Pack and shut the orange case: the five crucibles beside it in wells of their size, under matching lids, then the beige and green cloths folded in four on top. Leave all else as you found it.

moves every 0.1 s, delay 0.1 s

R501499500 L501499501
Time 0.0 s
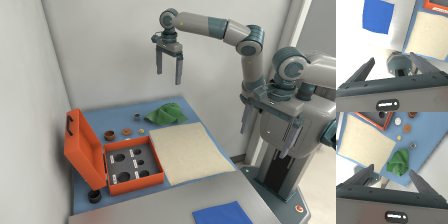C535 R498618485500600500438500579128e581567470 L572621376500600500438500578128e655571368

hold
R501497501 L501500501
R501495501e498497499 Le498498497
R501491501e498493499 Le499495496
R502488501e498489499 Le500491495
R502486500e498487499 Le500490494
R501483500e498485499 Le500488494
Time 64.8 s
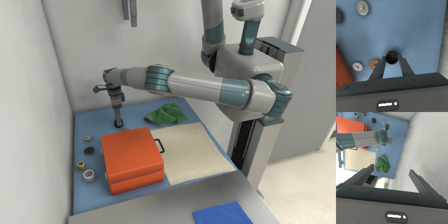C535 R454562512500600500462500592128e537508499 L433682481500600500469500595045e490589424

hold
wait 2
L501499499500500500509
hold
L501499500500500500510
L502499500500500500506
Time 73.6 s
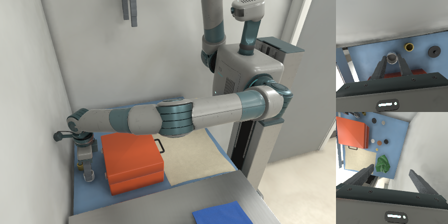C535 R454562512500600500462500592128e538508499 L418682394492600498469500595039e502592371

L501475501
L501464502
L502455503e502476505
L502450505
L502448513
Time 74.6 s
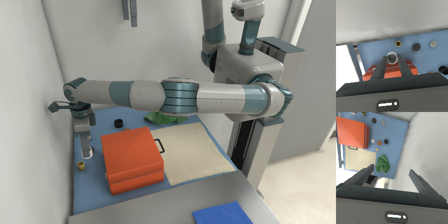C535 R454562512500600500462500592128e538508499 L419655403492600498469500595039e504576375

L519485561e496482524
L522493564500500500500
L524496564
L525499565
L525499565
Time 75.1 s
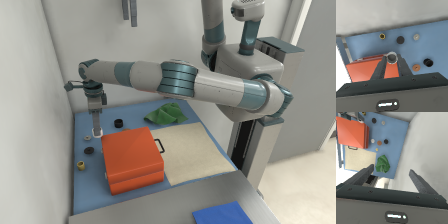C535 R454562512500600500462500592128e538508499 L425649426492600497469500595039e503568384

L525500565
L525503564e492492534
L524507563
L523514563
L522520562
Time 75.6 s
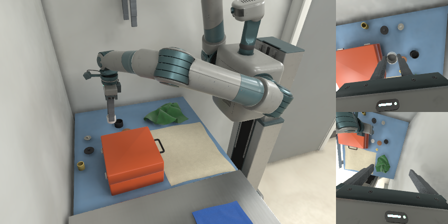C535 R454562512500600500462500592128e537508499 L435650450492600497469500595039e501564396

L522525560
L521527559
L521528558e490512542
L520528555e491513542
L517530546e492515537
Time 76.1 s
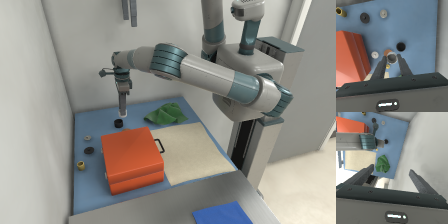C535 R454562512500600500462500592128e537508499 L443659474492600497469500595039e497566411

L513531535
L508534521
L505534511
L503532504
L502529501
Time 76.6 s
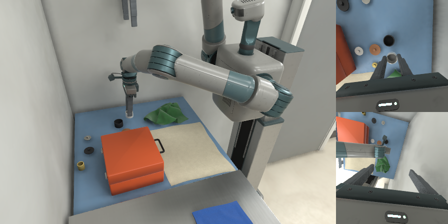C535 R454562512500600500462500592128e537509499 L447672487492600497469500595039e495573422

L501523500
L502517500
L502511500
L501506499
L501503499
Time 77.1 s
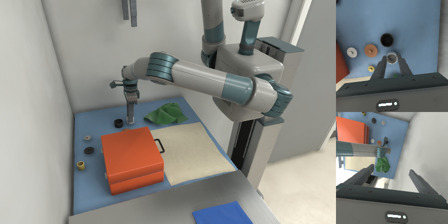C535 R454562512500600500462500592128e537509499 L447681487492600497469500595039e493578423

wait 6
L502500499
hold
hold
L502500499500500500509
hold
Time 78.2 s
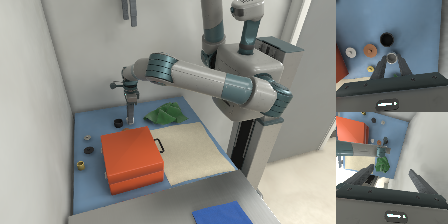C535 R454562512500600500462500592128e537509499 L447682487492600497469500595039e493579423

L501500499500500500510
L501500499500500500505
hold
hold
L501499500500500500505
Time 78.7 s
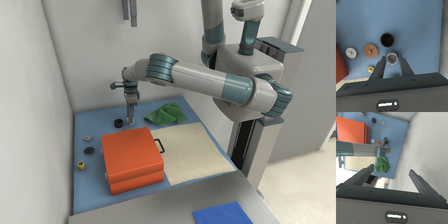C535 R454562512500600500462500592128e537509499 L447682487492600497469500595044e493579423

hold
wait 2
L502498499
hold
L502495499
L501489499
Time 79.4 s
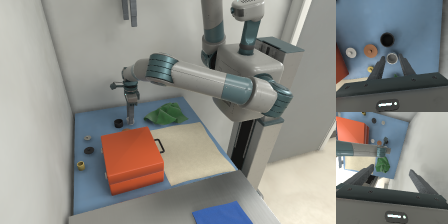C535 R454562512500600500462500592128e537509499 L447682487492600497469500595049e493579423

L501481499
L498472495e505484495
L495465488
L490461477
L485461466
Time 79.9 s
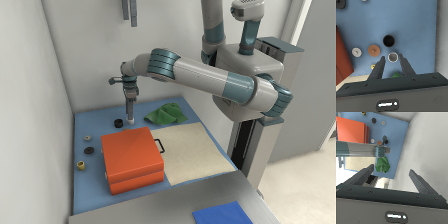C535 R454562512500600500462500592128e537508499 L446674485492600497469500595049e494574422

L480462456
L477463449
L475464446
L474464445
L474468444499500501500
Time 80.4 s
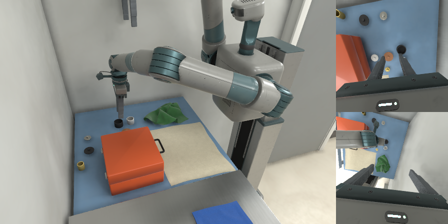C535 R454562512500600500462500592128e537508499 L438660468492600498469500595049e497569409

L473472443e507496473
L473480441499500503500
L472487438499500503497
L471494436498500504500
L471498435498500505500
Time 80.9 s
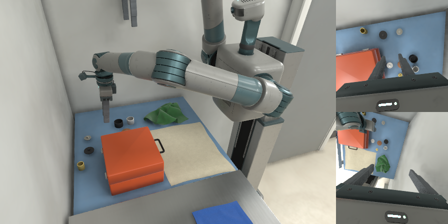C535 R454562512500600500462500592128e537508499 L427651446490599497469500595046e499567398

L471500434498500506500
L471501435498500506500
L472503438498500505500
L473506441498499505500
L475513450e498520490
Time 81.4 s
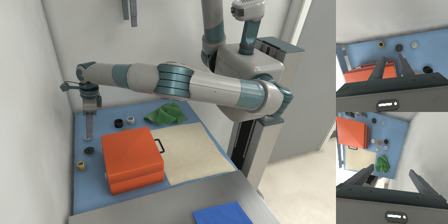C535 R454562512500600500462500592128e538508499 L415652422483598495470500595046e501571387

L478520458
L483528470499500502500
L487534480
L493538488
L497537494
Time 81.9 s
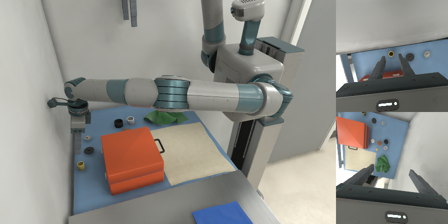C535 R454562512500600500462500592128e538508499 L407661408481598494469500595046e500580383

L499532498
L500524499
hold
hold
L502502501
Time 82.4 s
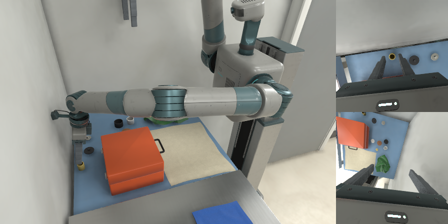C535 R454562512500600500462500592128e538508499 L406672406480598494469500595046e498587383

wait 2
L501499500
L501499500
L501501500
L501504500500500500497
L501509500
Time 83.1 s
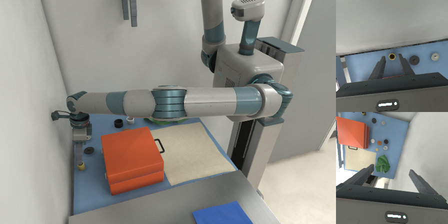C535 R454562512500600500462500592128e538508499 L406672407480598494469500595046e498587383

L501514500
L501517500
L501518500
L501516500
L502514501
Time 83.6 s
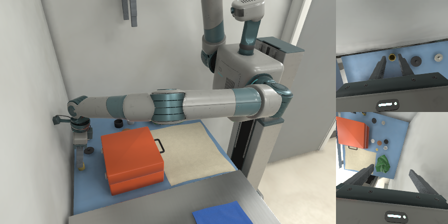C535 R454562512500600500462500592128e538508499 L406678406480598494469500595043e497590383

L501510501
L501507501
L501504500
hold
hold
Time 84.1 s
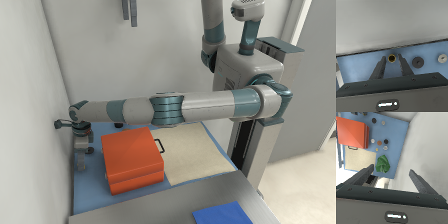C535 R454562512500600500462500592128e538508499 L406682406480598494469500595043e497593383

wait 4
L501499501
hold
hold
L501498501500500500496
hold
L502498501500500500496
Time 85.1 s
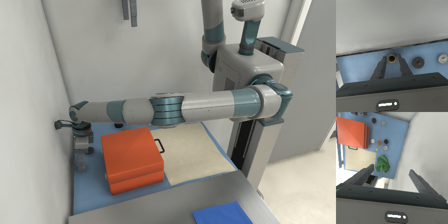C535 R454562512500600500462500592128e538508499 L406683406480598494469500595039e497593383

hold
L502499501500500500496
L501499500
L501499500500500500496
hold
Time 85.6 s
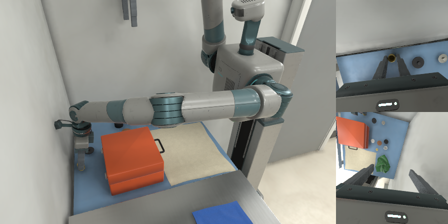C535 R454562512500600500462500592128e538508499 L406682407480598494469500595028e497593383

L501499500500500500496
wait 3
L501495501
L501490502
L501482504e501489505
L502475507e500486506
L501472516
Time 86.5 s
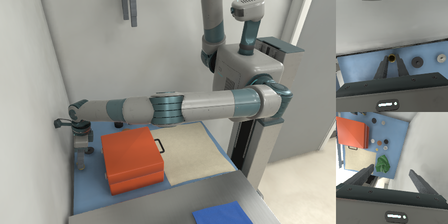C535 R454562512500600500462500592128e538508499 L406681407481598494469500595027e497592383

L500474527
L499480542
L498486555
L500491564
L504494567
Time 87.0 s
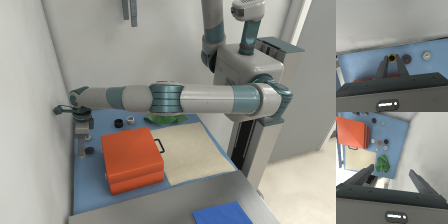C535 R454562512500600500462500592128e538508499 L405672418481598494469500595027e495587390

L513496566
L523498563e497487528
L532499560
L538501556
L541504550
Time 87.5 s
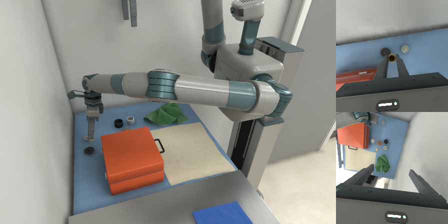C535 R454562512500600500462500592128e538508499 L410671443480598493469500595027e493582403

L541507543
L536511532
L530515523
L521519514
L513521507
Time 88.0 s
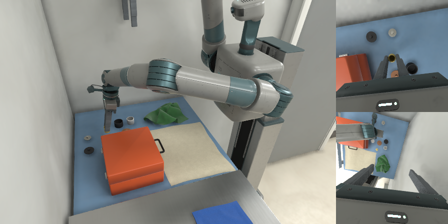C535 R454562512500600500462500592128e537508499 L424674459480598494469500595027e494577407

L507519503
L504516501
L502511500
L501507500
hold
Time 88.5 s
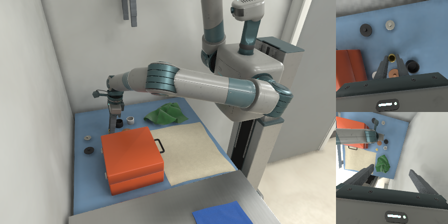C535 R454562512500600500462500592128e537508499 L427681461481598494469500595027e493580407

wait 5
L501500499
hold
hold
L501500499500500500509
hold
L501500499500500500510
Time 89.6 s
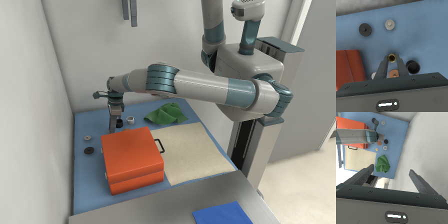C535 R454562512500600500462500592128e537508499 L427682461481598494469500595027e493581407

L501500499499500500505
hold
L502498500500500501506
hold
hold
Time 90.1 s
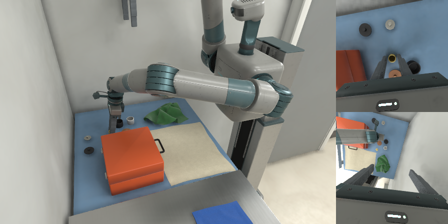C535 R454562512500600500462500592128e537508499 L427683460480598493469500595038e493581408

L501499500500500500500
L501498500
L501494500
L501486500
L499478498
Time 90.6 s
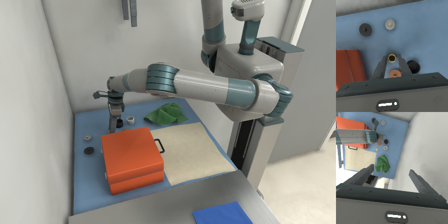C535 R454562512500600500462500592128e538508499 L427682460480598494469500595038e493581407

L496472493e504488496
L489472484500500499497e503493494
L480476473501500497500e501502491
L472484464501500496496
L466490456502500496500
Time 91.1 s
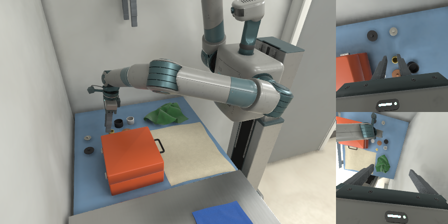C535 R454562512500600500462500592128e537508499 L423673456482598494469500595031e494577405

L465497454502500496500
L468502455501500497500
L474507460
L480511466
L485511473
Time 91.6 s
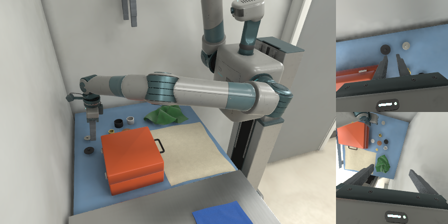C535 R454562512500600500462500592128e538508499 L410673439487599496469500595031e493586402

L490511479
L494507486
hold
hold
L501499499500500500500
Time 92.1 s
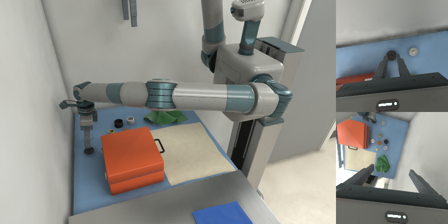C535 R454562512500600500462500592128e538508499 L407676433487599496469500595031e492591401

hold
hold
hold
L501502500500500500497
L501506500
L501512499500500500497
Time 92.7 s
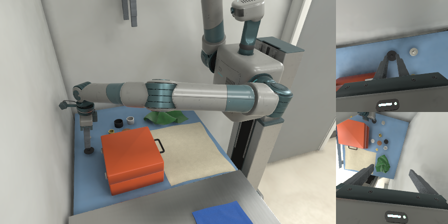C535 R454562512500600500462500592128e538508499 L407677432487599496469500595028e492591401

L501516499500500500496
L501517499
L501516500
L501513500
L501509500
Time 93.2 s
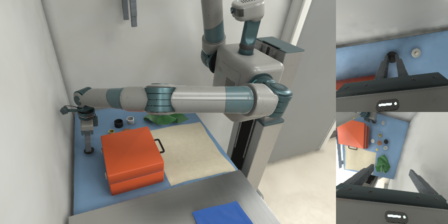C535 R454562512500600500462500592128e538508499 L406683432487599496469500595024e491595402

hold
L502503500
hold
hold
L502501500500500500497
hold
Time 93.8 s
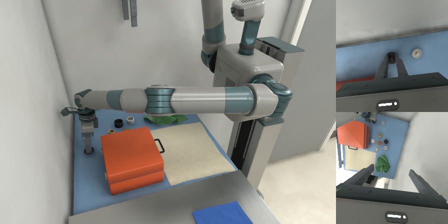C535 R454562512500600500462500592128e538508499 L406685432487599496469500595024e491597402

L502501500500500500497
hold
L502501500500500500497
hold
L502501500500500500497
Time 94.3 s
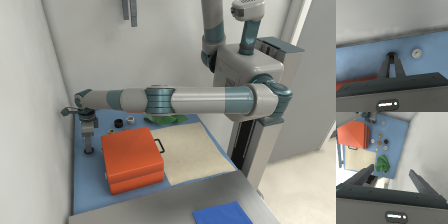C535 R454562512500600500462500592128e537508499 L406685432487599496469500595016e491597402

hold
L501501500500500500497
hold
L501501500500500500497
hold
hold
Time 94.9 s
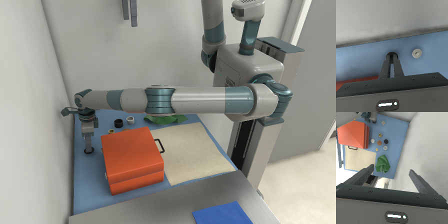C535 R454562512500600500462500592128e537508499 L406685432487599496469500595011e491597402

hold
L502498500
L502494501
L503489503
L505483507
L509483516
L513485526
L517490536e498487515
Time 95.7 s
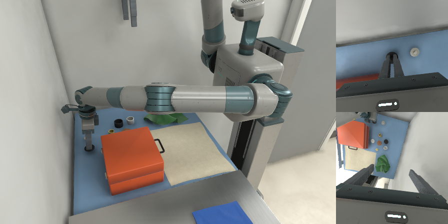C535 R454562512500600500462500592128e538508499 L407681434487599496469500595011e491594401

L519495543
L519499544
L518503540
L514507530
L510511520
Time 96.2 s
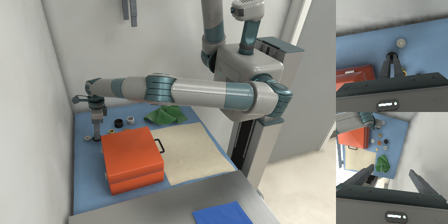C535 R454562512500600500462500592128e538508499 L414680449487599495469500595011e491589407

L506512510
L504512505
L502509501
L502507500
hold
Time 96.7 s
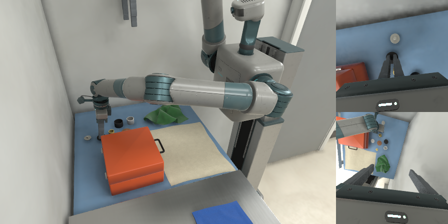C535 R454562512500600500462500592128e538508499 L416684454487599496469500595011e491591409

L501501500
hold
hold
hold
L501501500500500500503
hold
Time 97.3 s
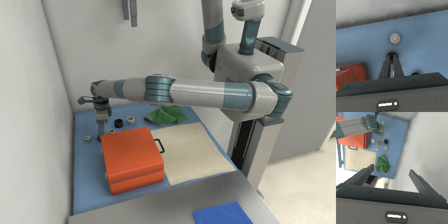C535 R454562512500600500462500592128e537508499 L416685454487599496469500595011e491591409

L501501500500500500504
hold
L501501500500500500505
hold
L502500500
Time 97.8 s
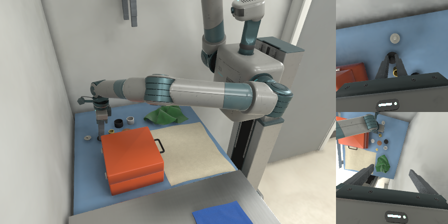C535 R454562512500600500462500592128e537508499 L416685454487599496469500595022e491591410

L502499500
L502494500
L501485500
L502473500500499501503
L504461499
L510456498500496501500
L517453496499492502500e511461491
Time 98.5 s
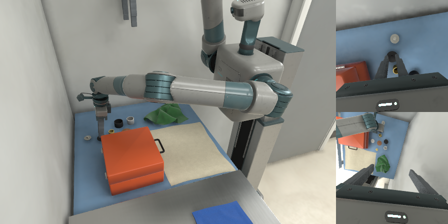C535 R454562512500600500462500592128e538508499 L416679454487599495469500595025e491587409

L526456495499487503500
L535458494498483504500
L541461493498480505500
L544462492498478506500
L545465491498477506500
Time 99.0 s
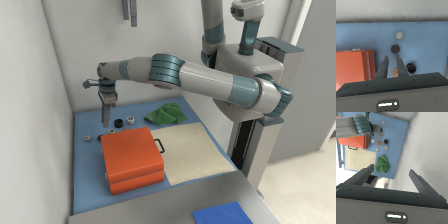C535 R454562512500600500462500592128e538508499 L425662452483598491454500589025e497570404

L546469490499477506500
L545476488499478507500e526455494
L545484486500478508500
L545490483500479509500
L545495483501479509500
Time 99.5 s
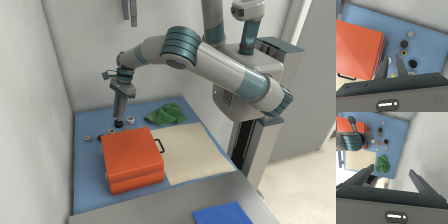C535 R454562512500600500462500592128e537508499 L442651448477596484430495571025e507550400

L545497482501479510497
L544498482501479510500
L545498481501479510500e525470507
L545498482501479510500
L545498482501478510500
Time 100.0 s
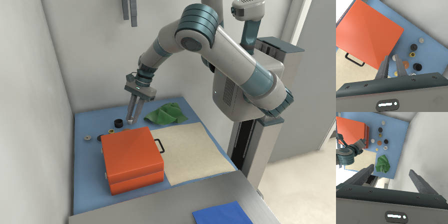C535 R454562512500600500462500592128e537508499 L459650441469592478414483549022e517537399

L545498482500478510500
L544498481500478510500
L544499481501479510500
L542501482501479511500
L538503483501479511500e510488520
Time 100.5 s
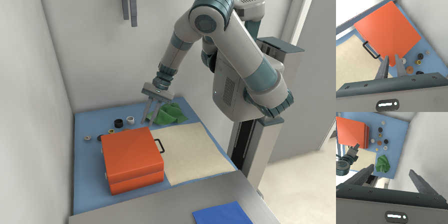C535 R454562512500600500462500592128e537508499 L475650434464588469407470523022e526527405

L532507485501479512500
L526511487501480512500
L521514488501480512500e487508522
L518516488501480512500e479517513
L517517488501480512500e475522509
